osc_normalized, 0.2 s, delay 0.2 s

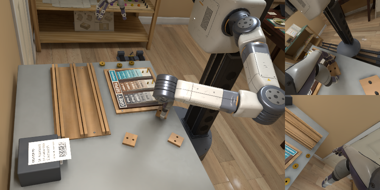R 520 -114 192, 0 0 -100, 100 0 0, 96, tips 15 -12 123, 21 106 124, 4 106 125, -13 107 122, -28 104 102. L 396 338 36, 0 1 -100, 59 81 0, 45, tips 15 -16 124, 24 -76 125, 6 -76 125, -10 -40 58, -21 -40 53. Camera 799 936 731, -33 -67 -67, -94 29 17

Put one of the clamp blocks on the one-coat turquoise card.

[0.000, 0.000, 0.000, 0.000, 0.000, 0.000, -1.00, 0.000, 0.000, 0.000, 0.000, 0.000, 0.000, 0.000, 0.000, 0.000, 0.000, 0.000, 0.000, 0.000, 0.000, 0.000, -0.014, -0.310, 0.089, -0.008, 0.001, 0.189, 0.38, 0.000, 0.000, 0.000, 0.000, 0.000, 0.000, 0.000, 0.000, 0.000, 0.000, 0.000, 0.000, -0.003, -0.007, -0.005]
